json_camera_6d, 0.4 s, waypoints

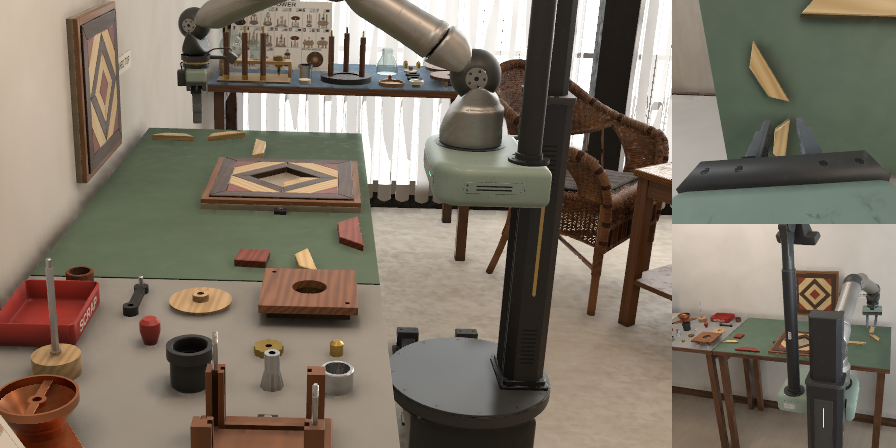R -339 -263 2271, -2 94 33, 13 33 -94, 35. Base. Camera 569, 3 -94 -33
{"arm": {"position": [-0.339, -0.263, 2.271], "rotation": [0.991, -0.025, 0.128, 0.129, 0.328, -0.936], "gripper": 0.035}, "base": [0.000, 0.000, 0.000]}

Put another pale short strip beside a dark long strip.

{"arm": {"position": [-0.399, -0.251, 2.280], "rotation": [0.999, 0.036, -0.017, -0.028, 0.325, -0.945], "gripper": 0.035}, "base": [0.000, 0.000, 0.000]}
